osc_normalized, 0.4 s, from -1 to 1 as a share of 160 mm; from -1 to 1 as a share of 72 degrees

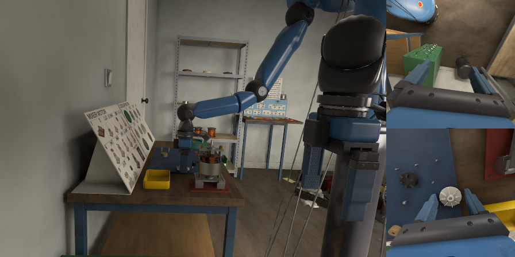R 541 -121 27, 0 0 -100, 2 100 0, 65. L 346 510 201, 0 0 -100, 0 100 0, 94. Base. Camera 589 849 350, -8 -98 -16, -100 7 6

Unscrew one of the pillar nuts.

[-0.031, 0.026, 0.237, 0.000, 0.001, -0.056, 0.47, 0.000, 0.000, 0.000, 0.000, 0.000, 0.000, -1.00, 0.000, 0.000, 0.000]
